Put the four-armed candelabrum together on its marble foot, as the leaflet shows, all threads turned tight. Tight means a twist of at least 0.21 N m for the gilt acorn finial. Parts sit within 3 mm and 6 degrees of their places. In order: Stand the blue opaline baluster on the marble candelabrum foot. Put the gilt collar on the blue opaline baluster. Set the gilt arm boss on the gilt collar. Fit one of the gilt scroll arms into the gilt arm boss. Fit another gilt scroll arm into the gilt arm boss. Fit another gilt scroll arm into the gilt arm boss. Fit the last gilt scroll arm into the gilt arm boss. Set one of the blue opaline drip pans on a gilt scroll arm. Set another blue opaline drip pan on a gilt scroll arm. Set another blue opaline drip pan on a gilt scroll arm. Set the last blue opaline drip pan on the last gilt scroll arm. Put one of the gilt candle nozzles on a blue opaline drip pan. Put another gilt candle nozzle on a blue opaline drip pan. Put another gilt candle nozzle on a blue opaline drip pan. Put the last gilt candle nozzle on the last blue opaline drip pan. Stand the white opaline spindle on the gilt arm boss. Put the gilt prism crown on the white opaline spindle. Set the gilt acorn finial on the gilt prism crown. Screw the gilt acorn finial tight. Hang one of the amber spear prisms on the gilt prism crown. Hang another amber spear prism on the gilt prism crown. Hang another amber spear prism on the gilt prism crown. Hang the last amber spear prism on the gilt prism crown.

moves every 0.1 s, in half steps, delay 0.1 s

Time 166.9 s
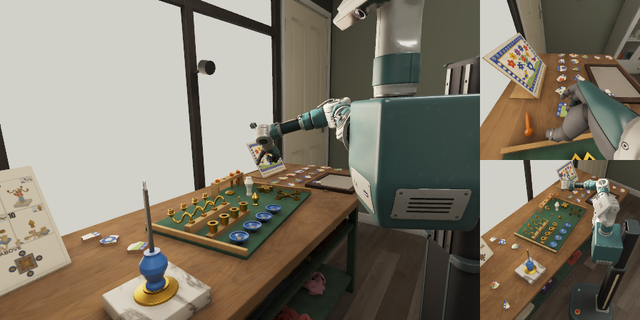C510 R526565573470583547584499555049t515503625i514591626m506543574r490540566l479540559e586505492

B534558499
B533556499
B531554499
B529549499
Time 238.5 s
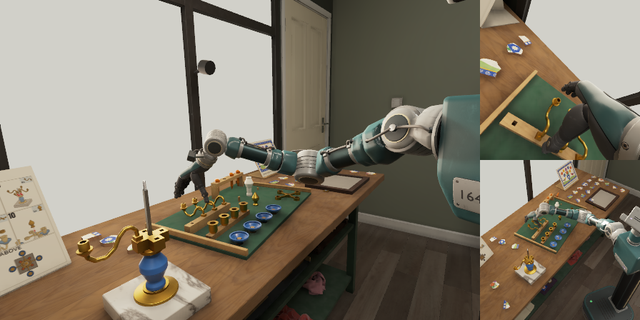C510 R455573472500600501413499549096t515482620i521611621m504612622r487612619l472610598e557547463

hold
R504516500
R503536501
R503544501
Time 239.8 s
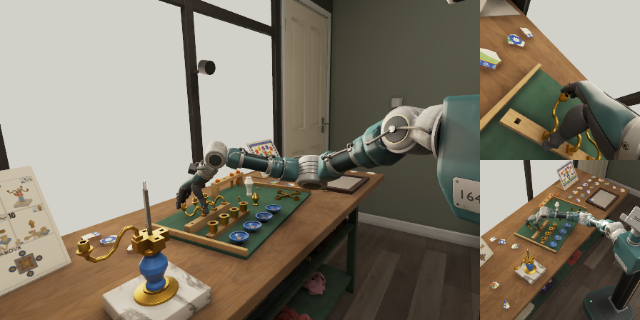C510 R455582472500600501413499549096t516489623i521604625m504604625r488604621l472603603e559551462

Rt500505501i499500500m500502499
Rt500511503i499497501m501500500
Rt500515503i500494502m501497501l500502499
hold
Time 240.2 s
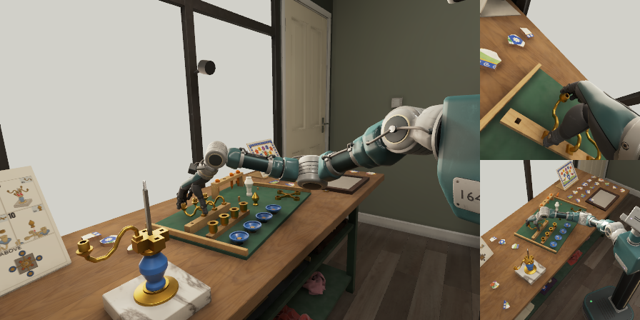C510 R455582472500600501413499549096t515491624i521605624m504606625r488603621l472600605e559551462

Rt500516503i499490503m500493501r500496500l500499500
Rt500517503i499488503m500491501r500495500l500497501
Rr500495500l500497502
Rt500519503i499490502
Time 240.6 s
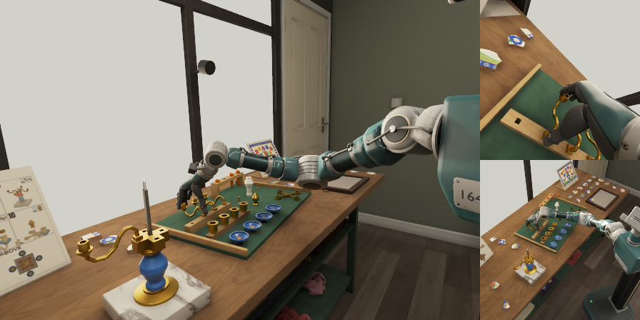C510 R455582472500600501413499549096t515491624i522603625m503604625r488598621l472598605e559551462

R505496497504500507500m501494500
R508492494507498510500e521502509
R506490495506500508500
R504492498
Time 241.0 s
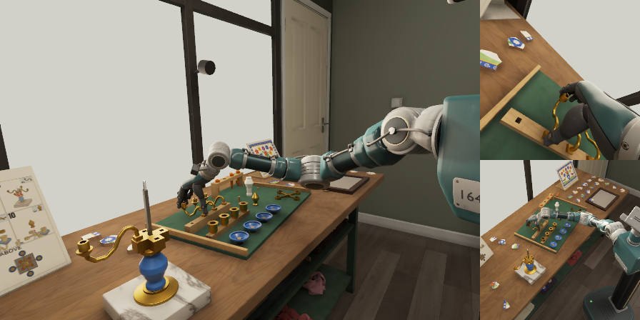C510 R456581471495600505413493548096t515492624i522603625m503605625r488597621l472597606e561552463

R504488498
R504482498
R502478499
R502476499
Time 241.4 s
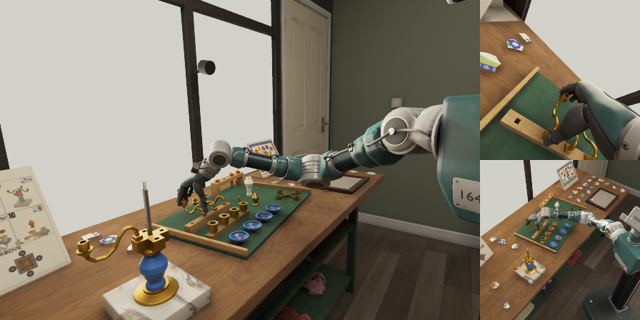C510 R456578471495600505413493548096t515492624i522603625m503605625r488597621l472597606e561551463

R504482498
hold
hold
hold
R504474500
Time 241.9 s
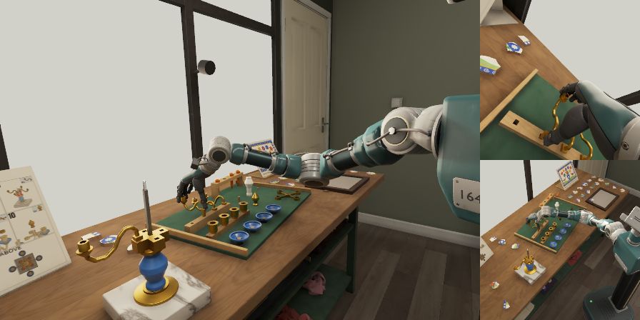C510 R456576471495600505413493548096t515492624i522603625m503605625r488597621l472597606e561550464

R508452503500502500500t501518503i498490503m501492501
R532440515500512500500
R560448527500522500500
R577464534500530500500t500514502m502492501
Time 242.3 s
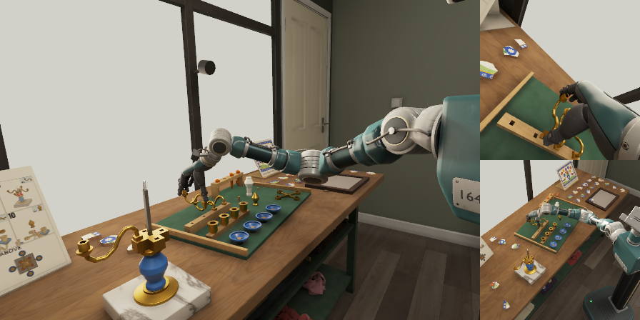C510 R460567474495600506416493554082t516502626i521597627m504601625r488597621l472597606e563547466

R583484533499536498500t499506500i500497500m500498500r500501500l500501500
R585498528499538498500t499488498i501508498m499500500
R583504524499538498500i501505498
R555504514499524498500t500494499i501504499m500499500
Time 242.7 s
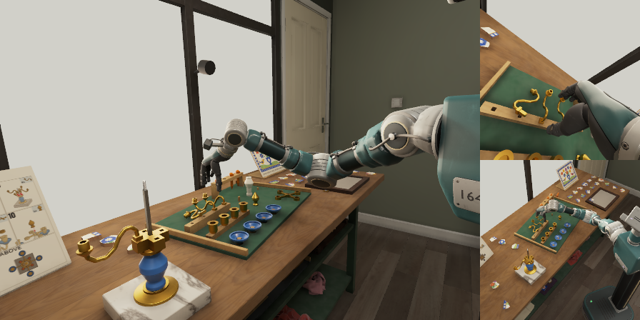C510 R477564480496600506432493573079t515503626i521597627m504597626r488598621l472597606e572554466

R522502504t500494499i500503499m500501500
Rt500497499i500502499m500500499
Rt500504501i500497501m500499500
R502496499500500500500t500513501i500493501m500496500
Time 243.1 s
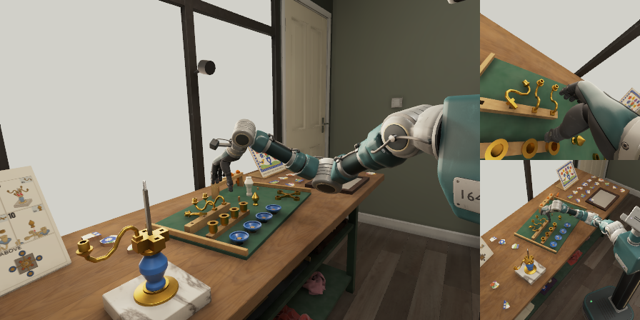C510 R482564481497600506438493578087t515497625i521600626m504597625r488598621l472597606e573556465

R504490498t500498499i500498499m500501500e500494500
R504482498t500498500i500501500m500501500e502486499
R502474499t500492499i500503499m500503500e502476499
R502466499t500496499e500468500
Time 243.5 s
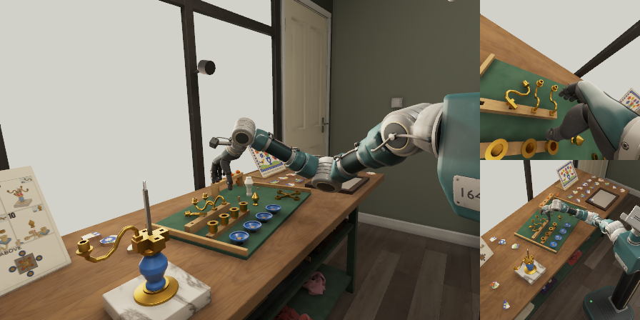C510 R482561481497600506438493578083t515499625i521597626m504596625r488598621l472597606e573552465

R502458499m500501500e500462500
R504450498e498456501
R504448498e498454501
R502450499e498456501
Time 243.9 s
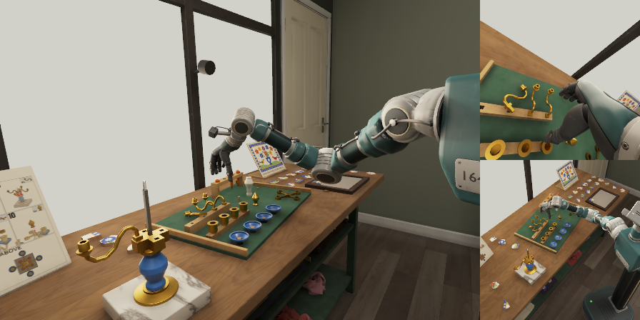C510 R482552481497600506438494578087t515496624i521597625m504598625r488598621l472597606e573543465

R502454499e500458500
R502458499e500458500
R504458498e502458499
R504456498e500458500
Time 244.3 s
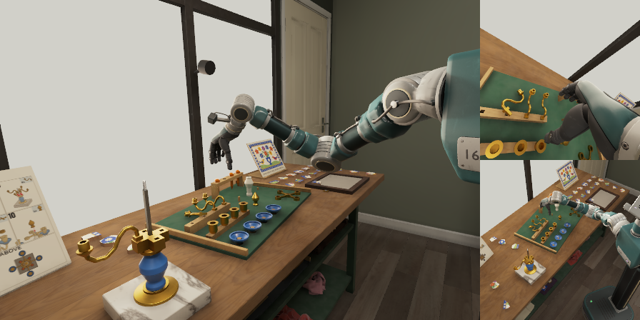C510 R482542482497600506438494578087t515496624i521597625m504598625r488598621l472597606e572534465

R504456498e500460500
R501460497e500462500
R501462497e500462500
R502460499e502462499
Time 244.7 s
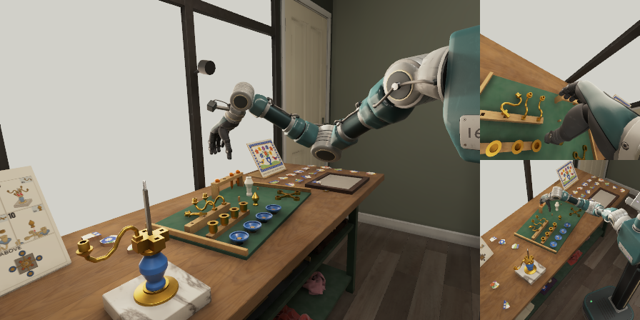C510 R482534481497600506438494578087t515496624i521597625m504598625r488598621l472597606e572525466

R504456498e502460499
R504454498e500458500
R504458498e500460500
R502458499e500460500
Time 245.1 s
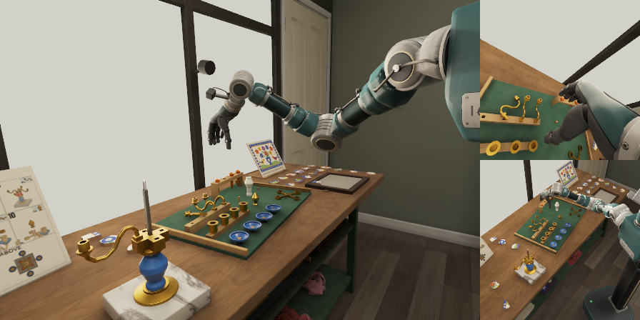C510 R482525481497600506438493578087t515496624i521597625m504598625r488598621l472597606e572516465

R502458499e500458500
R504456498e500458500
R504458498e502460499
R504458498e502458499
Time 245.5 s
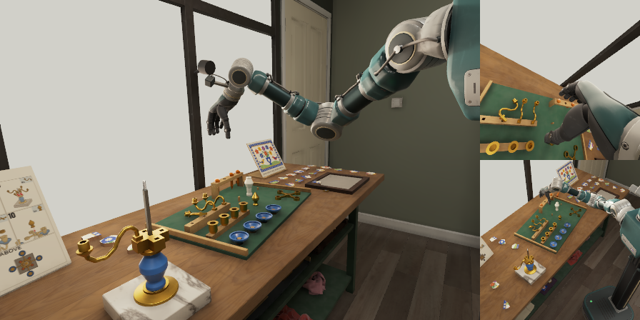C510 R482516481497600506438494578087t515496624i521597625m504598625r488598621l472597606e572507465

R502454499e500456500
R504454498e500456500
R504454498e500456500
R504460498e502458499
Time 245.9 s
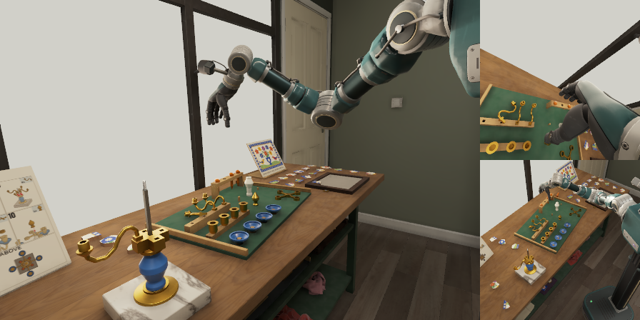C510 R482506481497600506438494578087t515496624i521597625m504598625r488598621l472597606e572498465

R504468498e504462498
R504478498e504474498
R504486498e503486501
hold
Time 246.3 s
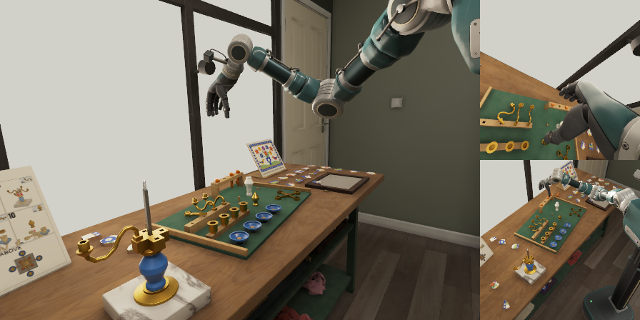C510 R482500481497600506438493578087t515496624i521597625m504598625r488598621l472597606e573492465

R502496499
hold
hold
hold
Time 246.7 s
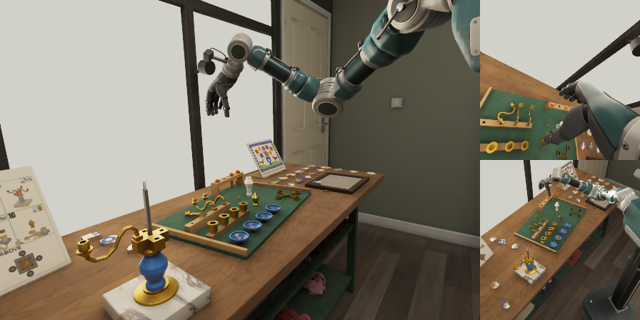C510 R482500481497600506438494578087t515496624i521597625m504598625r488598621l472597606e573492465

R524506499t500495500i500505500m500505500r500505500l500505497
R546520498500498500500t500490498i500511498m500511499r500511499l501505497
R560548498497496499500t500488496i500512496m500513497r500513497l500509495
R562572497497496499500t500491496
